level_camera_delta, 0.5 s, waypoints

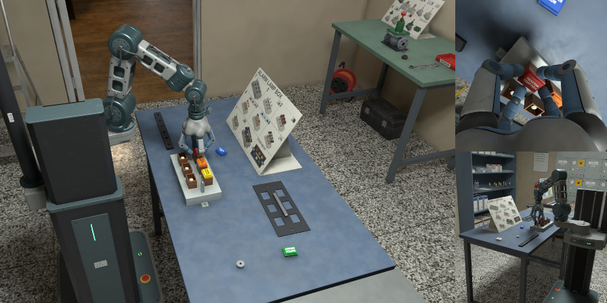R -88 956 1279, 0 100 0, 31 0 -95, 44, tips 0 -31 157, 26 0 155, 0 33 158, -26 0 155. Base. Camera 1045, 2 60 80, 100 -3 0

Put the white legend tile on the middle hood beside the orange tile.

R498455551500480501556t500471500i533500502m500527500r467500502 B500500500
